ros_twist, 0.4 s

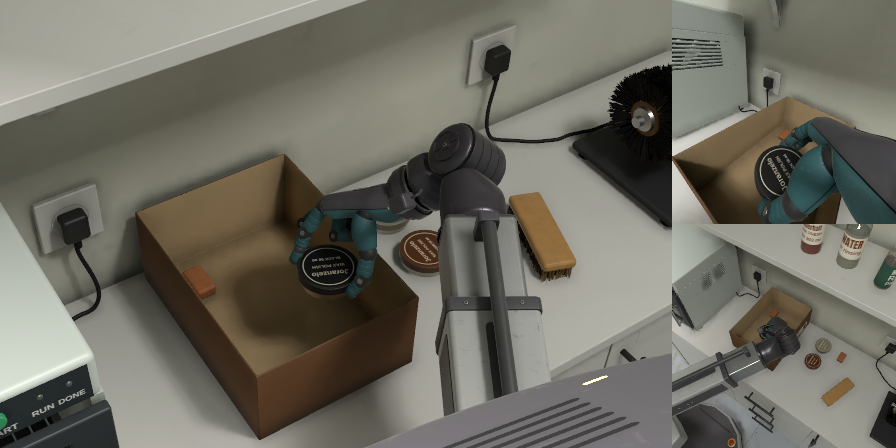R 599 -151 149, -14 46 -88, 96 30 1, 69, tips 15 4 122, 24 88 122, 6 88 123, -8 28 64, -17 31 56. Camera -147 343 1096, 59 -40 -70, -54 -84 2

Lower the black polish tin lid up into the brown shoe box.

twist: {linear: {x: 0.014, y: 0.105, z: -0.111}, angular: {x: 0.02, y: 0.00, z: 0.15}}
gripper: {position: 0.055}
thumb: {thumb_x: 0.000, thumb_y: 0.000, thumb_z: 0.000}
index: {index_x: 0.000, index_y: 0.000, index_z: 0.000}
middle: {middle_x: 0.000, middle_y: 0.000, middle_z: 0.000}
ring: {ring_x: 0.000, ring_y: 0.000, ring_z: 0.000}
little: {little_x: 0.000, little_y: 0.000, little_z: 0.000}
